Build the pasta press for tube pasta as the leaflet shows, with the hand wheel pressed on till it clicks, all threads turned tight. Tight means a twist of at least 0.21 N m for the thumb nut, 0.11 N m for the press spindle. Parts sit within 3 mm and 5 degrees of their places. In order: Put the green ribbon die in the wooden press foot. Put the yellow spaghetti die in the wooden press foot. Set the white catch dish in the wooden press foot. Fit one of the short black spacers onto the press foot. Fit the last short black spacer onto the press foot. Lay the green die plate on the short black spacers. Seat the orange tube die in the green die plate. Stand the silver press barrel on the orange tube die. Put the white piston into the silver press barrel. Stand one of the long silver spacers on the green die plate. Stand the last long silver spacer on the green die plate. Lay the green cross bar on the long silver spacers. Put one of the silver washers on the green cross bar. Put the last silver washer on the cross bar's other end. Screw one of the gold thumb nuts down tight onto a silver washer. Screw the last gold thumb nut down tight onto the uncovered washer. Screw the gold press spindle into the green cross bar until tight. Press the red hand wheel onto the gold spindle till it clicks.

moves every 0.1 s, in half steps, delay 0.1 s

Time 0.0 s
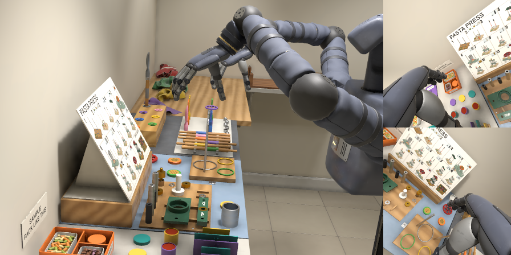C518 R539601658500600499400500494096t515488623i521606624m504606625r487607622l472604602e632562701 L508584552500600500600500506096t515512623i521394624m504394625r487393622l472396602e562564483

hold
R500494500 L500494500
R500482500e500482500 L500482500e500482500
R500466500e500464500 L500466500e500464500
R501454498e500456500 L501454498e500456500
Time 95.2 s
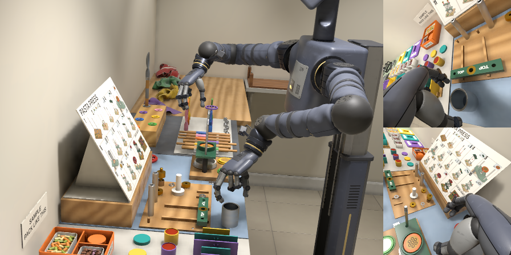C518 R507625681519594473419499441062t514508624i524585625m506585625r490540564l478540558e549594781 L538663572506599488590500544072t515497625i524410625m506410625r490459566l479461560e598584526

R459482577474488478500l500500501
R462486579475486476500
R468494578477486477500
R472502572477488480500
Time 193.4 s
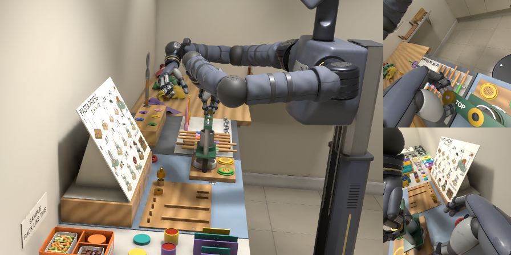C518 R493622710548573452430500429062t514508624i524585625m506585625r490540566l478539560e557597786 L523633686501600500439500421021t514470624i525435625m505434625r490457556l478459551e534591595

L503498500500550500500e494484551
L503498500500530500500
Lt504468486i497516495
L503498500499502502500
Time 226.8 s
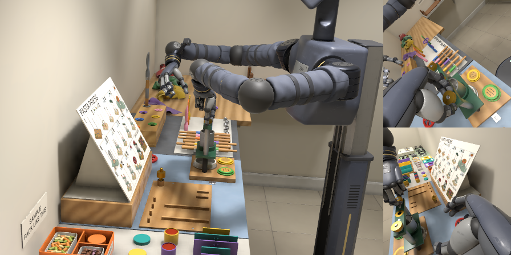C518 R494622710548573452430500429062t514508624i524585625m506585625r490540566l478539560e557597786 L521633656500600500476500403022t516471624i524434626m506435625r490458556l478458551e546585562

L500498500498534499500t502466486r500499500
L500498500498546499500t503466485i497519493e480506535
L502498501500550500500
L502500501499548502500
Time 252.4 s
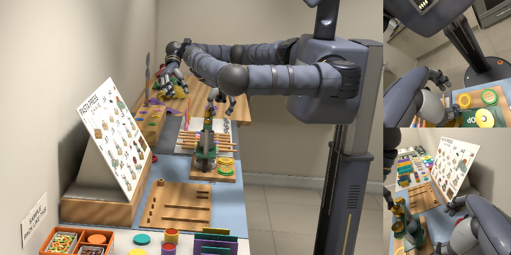C518 R494622710548573452430500429062t514508624i524585625m506585625r490540566l478539560e557596786 L531629671500600500404500472042t523477624i524421625m506421625r490460566l479461559e533582595

L481502515t493510500
L478500509t492506500
L476500499t493501500
L484500495t497496500
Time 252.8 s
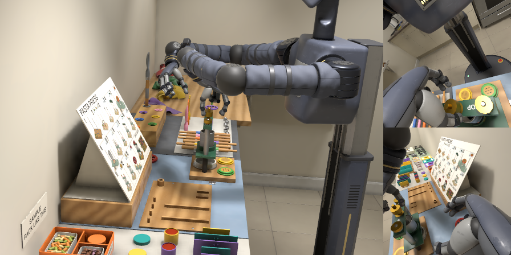C518 R493622710548573452430500429062t514508624i524585625m506585625r490540566l478539560e557596786 L525630673500600500404500471057t518492624i524421625m506421625r490460566l479461559e533583599

Lt499494500
Lt500494500
hold
hold
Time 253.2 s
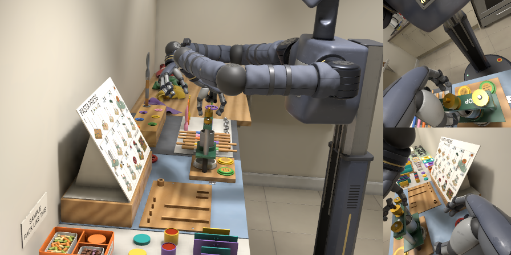C518 R493622710548573452430500429062t514508624i524585625m506585625r490540566l478539560e557596786 L523630672500600500404500472052t515487624i524421625m506421625r490460566l479461559e533583600

L507500500e500490497
L515500504e501494496
L517500513e500498503
L517500521
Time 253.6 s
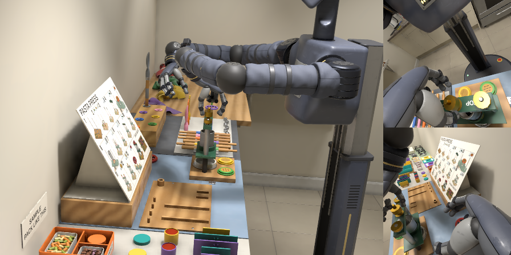C518 R493622710548573452430500429062t514508624i524585625m506585625r490540566l478539560e557596786 L524630673500600500404500472051t515486624i524421625m506421625r490460566l479461559e533582599

L517502523
L521502521t499493500
L526502512t499490500
L529500502t501487500
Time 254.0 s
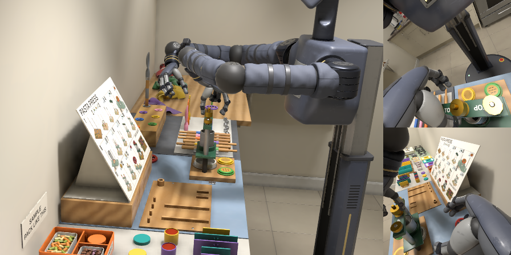C518 R493622710549573452430500429062t514508624i524585625m506585625r490540566l478539560e557596786 L527630677500600500404500471059t513494624i524421625m506421625r490460566l479461559e533582602

L527500491500500500500t505486500
L522502481t508487500
L512502474t511492500
L502502471t510498500
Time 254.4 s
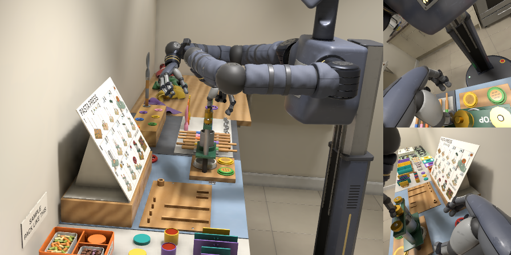C518 R494622711548573452430500429062t514508624i524585625m506585625r490540566l478539560e557596786 L533630677500600500404500473045t509480624i524421625m506421625r490460566l479461559e533583600

L492504474t509504500
L484504478t505507501
L480504487t502510501
L475504493t499512501
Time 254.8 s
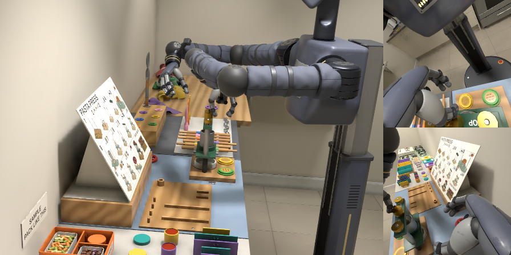C518 R494622710548573452430500429062t514508624i524585625m506585625r490540566l478539560e557596786 L532630672500600500404500472039t520475623i524421625m506421625r490460566l479461559e533583595

L476504502t496513501
L477504510t493513501
L484504518t492509501e496492525
L492502524t491505500e497494528
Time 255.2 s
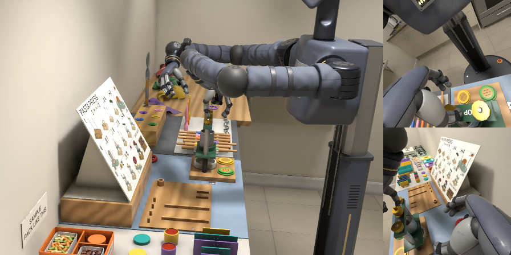C518 R494622710548573452430500429062t514508624i524585625m506585625r490540566l478539560e557596786 L528631671500600500404500471052t522487624i524421625m506421625r490460566l479461559e533584597

L502500524t492499500
L511502521t495496500
L517502513t498494500
L521500506t500492500
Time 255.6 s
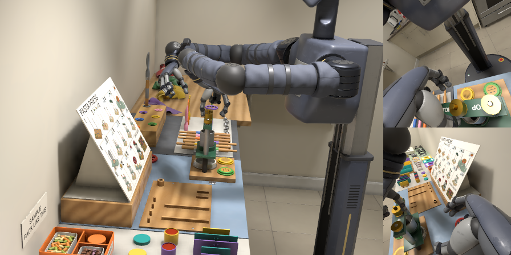C518 R493622710548573452430500429062t514508624i524585625m506585625r490540566l478539560e557596786 L527632676500600500404500472059t512494624i524421625m506421625r490460566l479461559e533583601

L524500498t503491500
L524502491t505489500
L521502483t509489500
L515500474t512491501
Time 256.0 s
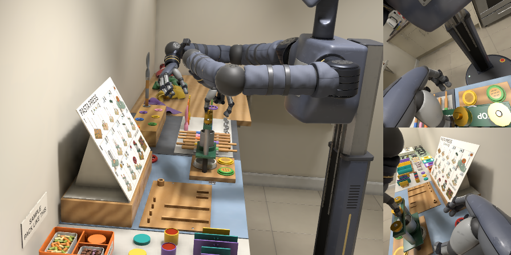C518 R493622710549573452430500429062t514508624i524585625m506585625r490540566l478539560e557596786 L531632678500600500404500472054t506489623i524421625m506421625r490460566l479461559e533584601

L517502468t513496501
L518504466t512502501e504496465
L498502466t505504501
L474498468t498505500
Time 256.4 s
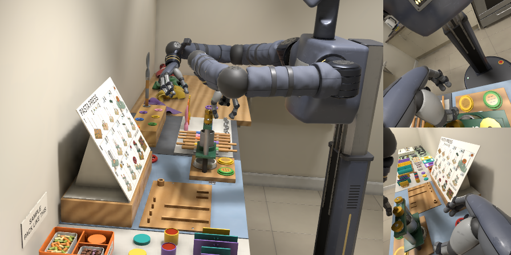C518 R494622710548573452430500429062t514508624i524585625m506585625r490540566l478539560e557596786 L536632672500600500404500472044t518480624i524421625m506421625r490460566l479461559e533584595

L459498481t496505500
L454500498t496503500
L457500517
L465500529
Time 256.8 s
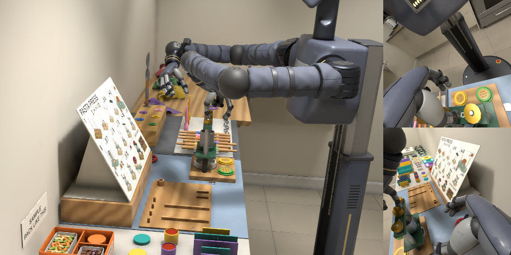C518 R494622710548573452430500429062t514508624i524585625m506585625r490540566l478539560e557596786 L528632668500600500404500472050t516485624i524421625m506421625r490460566l479461559e534584593

L483500522
L497500508
L500500500
hold
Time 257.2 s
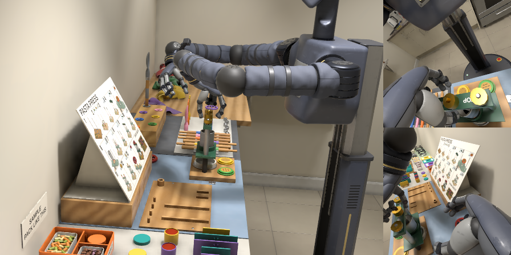C518 R493622710548573452430500429062t514508624i524585625m506585625r490540566l478539560e557596786 L523632672500600500404500472050t515485624i524421625m506421625r490460566l479461559e533584599

Lt500496500i500504500m500504500
L494500498500496500500t500495500i500505500m500505500
L490500497500484500500t500495500i500505500m500505500e502494484
L492500497500454500500t500496500i500505500m500505500e506494456
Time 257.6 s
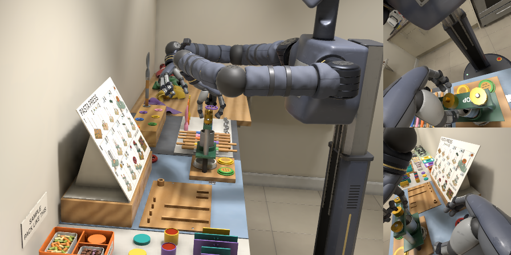C518 R494622710548573452430500429062t514508624i524585625m506585625r490540566l478539560e557596786 L523632672500600500404500471044t515483625i524424625m506424625r490460566l479461559e533584599

L498500496500424500500t500499500i500501500m500501500e511496430
L501498496502402501500t500492498i499504499m500503499r500500499l500500499
L502498497502392501500t500498500i500502500m500502500r500499500l501500500e525480405
L503500500500398500500t500492498i500505499m500504499r500500499l500500499
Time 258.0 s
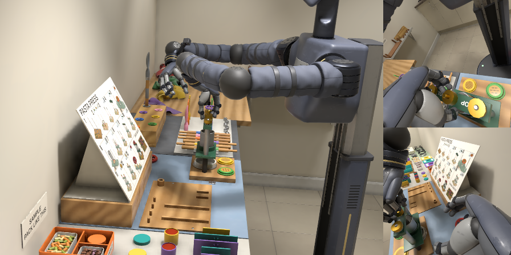C518 R493622710548573452430500429062t514508624i524585625m506585625r490540566l478539560e557595786 L521632671499600499432499427036t515478624i524428625m506428625r490460566l479461559e535583585

L502498501500408500500t500502500i500499500m500499500r500500501l500500501e524444443
L502498501502416501500t500502501i500499501m500500501
L503498500502428501500i500499501m500499501e517428481
L503500500503434500500
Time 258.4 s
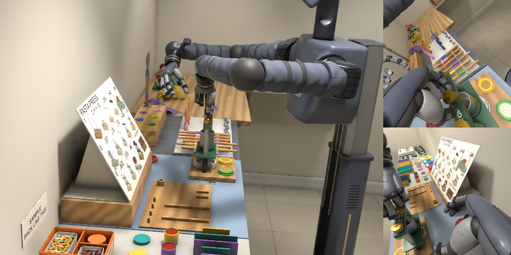C518 R494622710548573452430500429062t514508624i524585625m506585625r490540566l478539560e557596786 L522632671499600499497499400032t515476624i524429625m506429625r490460566l479461560e540572573

L500500500501436498500e508450506
L502500501500436497500e499496504
L502500501500432500500e490548500
L500500500502428501500e484570511
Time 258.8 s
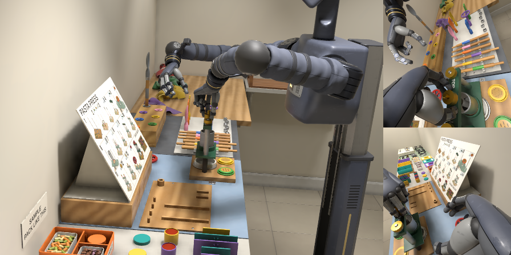C518 R494622710548573452430500429062t514508624i524585625m506585625r490540566l478539560e557596786 L522632671501600499544499410033t515477625i524429626m506429625r490460566l479461560e542563573

L497498500500416500500
L499498502500402500500
L500498503499398502500
L500500503499402502500
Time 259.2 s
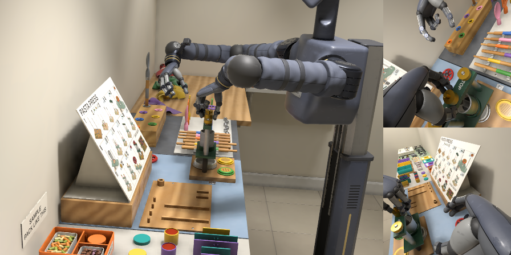C518 R493622710548573452430500429062t514508624i524585625m506585625r490540566l478539560e557596786 L522632671501600500589499454033t515477625i524429626m506429625r490460566l479461560e538572580

L499500502497428500500
L500500500497466500500
hold
hold
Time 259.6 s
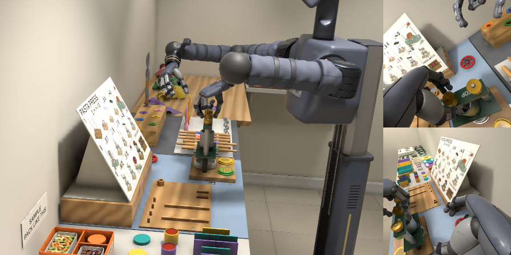C518 R493622710548573452430500429062t514508624i524585625m506585625r490540566l478539560e557596786 L522632672500600500600500504033t515477625i524429626m506429625r490460566l479461560e534573593

hold
L503502500500504500500t500494500i500507500m500505500
L503502500500506500500
L501502498500512500500t500494500i500507500m500505500
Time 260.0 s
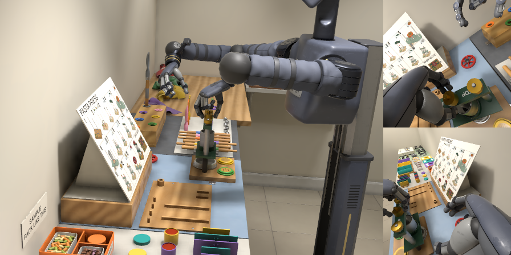C518 R494622710548573452430500429062t514508624i524585625m506585625r490540566l478539560e557596786 L522632672500600500600500503031t515476625i524431626m506430625r490460566l479461560e534573593

L501500498500522500500t500499500i500504499m500501500
L501500498500542500500t500490497i499507498m500504498r500500499l500500499e509494459
L501502498501558498500t501482494i498511496m500507496r500500497l501500497
L502502497501570498500t502476492i498514496m500510496
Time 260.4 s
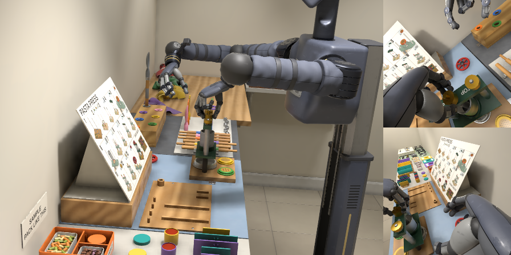C518 R493622710548573452430500429062t514508624i524585625m506585625r490540566l478539560e557596786 L522632672500600500599500485024t515473625i524434626m506434625r490460566l479461560e535573588

L502500497500578500500r500500497l501499497e523498434
L501500498500582500500r500500497l501500497
L501500498500582500500r500500497l500500498
L501500498500578500500i497515495r500500497l500500498
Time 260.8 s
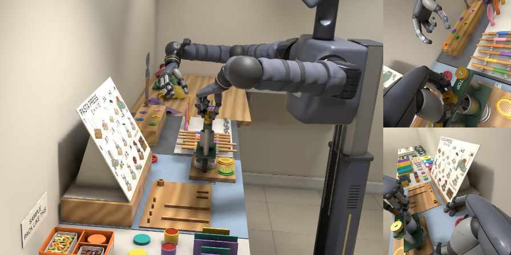C518 R493622710548573452430500429062t514508624i524585625m506585625r490540566l478539560e557596786 L522633671500600499575500434022t516471624i525434626m506434625r490460562l479460556e539573575

L503500500501572498500e509486484
L503500500501570498500t498479493r500499497l500499498
L503500500500572500500
L504500498500572500500e492552507
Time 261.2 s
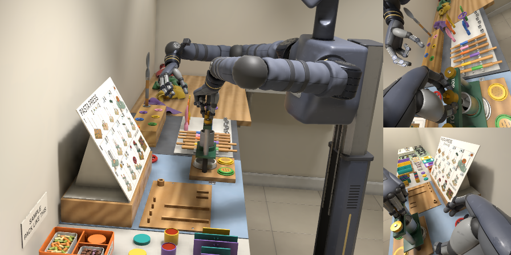C518 R493622710548573452430500429062t514508624i524585625m506585625r490540566l478539560e557596786 L521633671499600500528500404022t519471624i524433626m506435625r490460559l479460554e542572570

L506500499500570497500t493479492m500507497r500499498l500499498
L504500498500556497500
L504500498500530500500t489480493m501508497r499499499
hold
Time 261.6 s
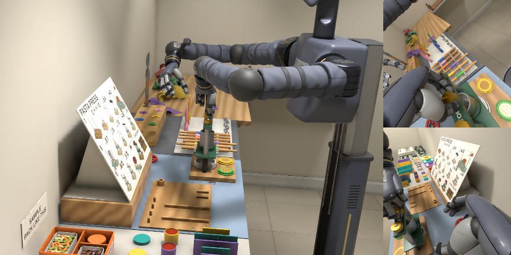C518 R494622710548573452430500429062t514508624i524585625m506585625r490540566l478539560e557595786 L522633672500600500480500402020t523469624i524435626m505435625r490459557l478459551e540581574

Lt487481493i498513496m501509496r499498499
hold
Lt493489497i499507498m501506498r500499500
Lt500499500i500501500m500501500r500501500
Lt501501500i500499500m500499500
Lt500502500i500497500m500498500r500501500
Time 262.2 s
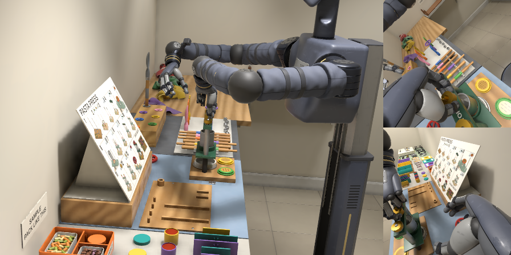C518 R494622710548573452430500429062t514508624i524585625m506585625r490540566l478539560e557595786 L522633672499600500477500403022t523470624i524434626m505433625r490458556l478459551e539582574

Lt499504500i500496500m500497500
Lt497508500i500494500m500494500r500501502l500501501
Lt495507500m501494500r500501504l500501504
Lt494504500m501498500r500501503l500501503
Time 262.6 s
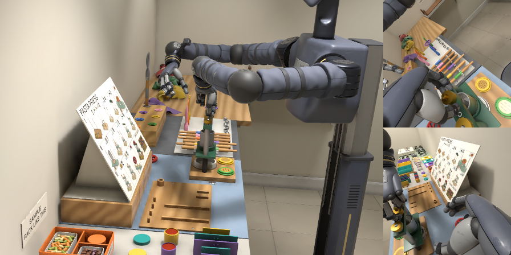C518 R494622710548573452430500429062t514508624i524585625m506585625r490540566l478539560e557595786 L522633671499600500477500403033t522476624i524428626m505428625r490459557l478459552e539582574

Lt495502500r500501506l501501505
Ll501501504
L500500500501498498500t498501500r500500504l501501504
L500500500500494497500m501498500r500500502
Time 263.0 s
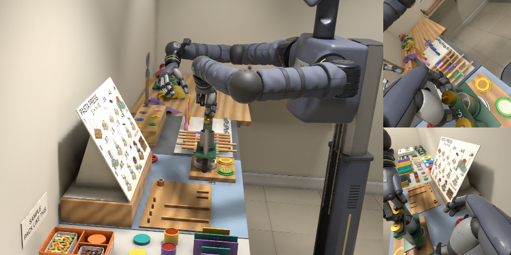C518 R494622710548573452430500429062t514508624i524585625m506585625r490540566l478539560e557595786 L522633671499600500477500403037t516479624i524427626m506428625r490460564l479461557e539582574

L500500500498476499500r500500502
L500500500499450502500l500500501e509460482
L501500498500432500500m500499501
L503498500500428500500
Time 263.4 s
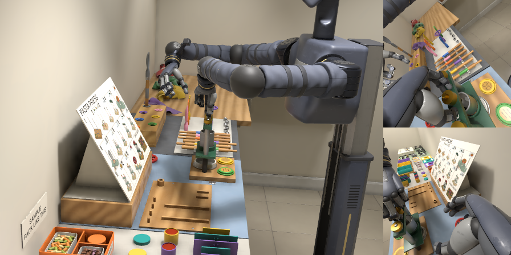C518 R493622710548573452430500429062t514508624i524585625m506585625r490540566l478539560e557596786 L522633671500600499503499400038t515479624i524427626m507426625r490460566l479461559e540578572

L502498501500430500500i499500500m499501500e502484497
L502500501503450500500
L497500500
L498500499500496500500
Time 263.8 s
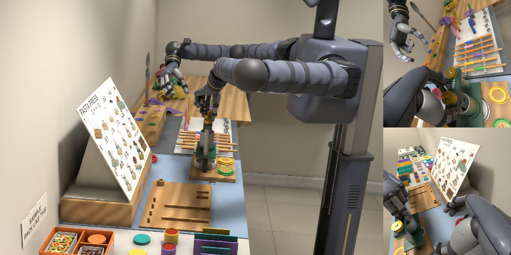C518 R494622710548573452430500429062t514508624i524585625m506585625r490540566l478539560e557596786 L522633671500600501544501410038t515479624i523427626m506427625r490460566l478461560e542573570

hold
Lt500499500i500503500m500502500
Lt500496500i500506500m500505500
Li500506500m500505500
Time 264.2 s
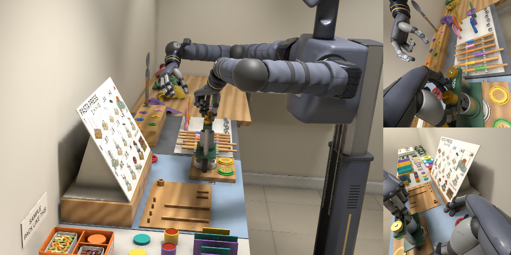C518 R494622710548573452430500429062t514508624i524585625m506585625r490540566l478539560e557596786 L522633671500600501545500410036t515479624i523429626m506428625r490460566l478461560e541573570

Lt500496500i500506500m500505500
Lt500496500i500501499m500505500
Lm501500500
Lt499496500m500499499
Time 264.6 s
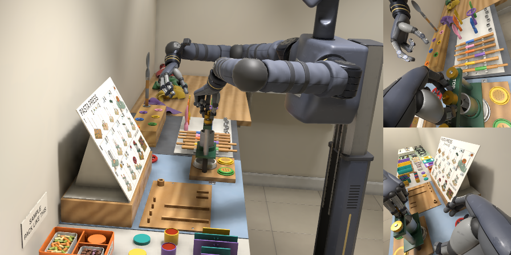C518 R493622710548573452430500429062t514508624i524585625m506585625r490540566l478539560e557596786 L522633672500600501544500410027t516474624i524432626m506433626r490460566l478461560e541573570

Lt500499500i500501500m500503499
Lt501491498i500506499m499508498r500500498l500499499
Lt502483495i499511498m499512497r500500497l501500497
Lt502480493i498512497m500513495r500500497l501499497
L501500498499514502500t502480493r500500497
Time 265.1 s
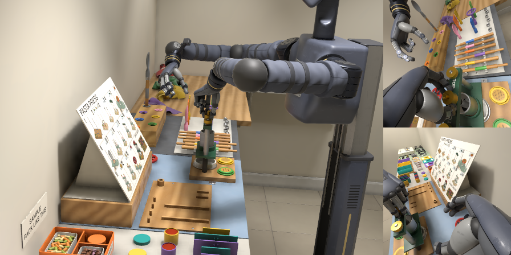C518 R493622710548573452430500429062t514508624i524585625m506585625r490540566l478539560e557596786 L522633672500600500544500410023t515472624i524433625m506434625r490460564l479461558e541573570

L500498500497534500500t501484495i499508497m500509496r500500497l501499498
L500498500498548499500i499509497r500500497l500500498
L501498498500554500500t499482494i499511497m500510496r500500497l500500498
L503498500500554500500t497480493i499512497r500499497l500500498
